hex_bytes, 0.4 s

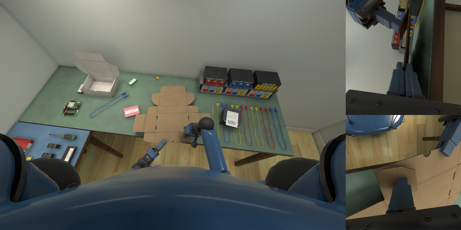R 75 791 277, -39 92 8, -92 -39 0, 0. L -55 821 245, 67 -5 74, 0 100 7, 6. Base. Head 0 62. Camera 880, 0 88 47, 100 0 0

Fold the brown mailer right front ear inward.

7E87DE68878280A813FFF8078097FE81F81480EFEF800800800800800
